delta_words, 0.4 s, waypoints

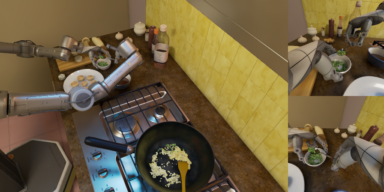R -157 827 1002, -39 92 9, 17 -2 98, 0, tips 18 40 122, 20 55 124, 7 48 70, -11 46 63. L -245 873 1026, 51 76 -40, -72 12 -68, 76, tips 11 -5 134, 26 -100 136, 7 -94 135, -11 -47 60. Camera 1814, 1 76 65, 100 -1 0

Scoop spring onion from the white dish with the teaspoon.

R left 3 up 2 tipaway 1 tipleft 10 open 1t500505498i501494497m500500500r500500500 L right 0 close 15t501484500i500505500m499507499r500501500
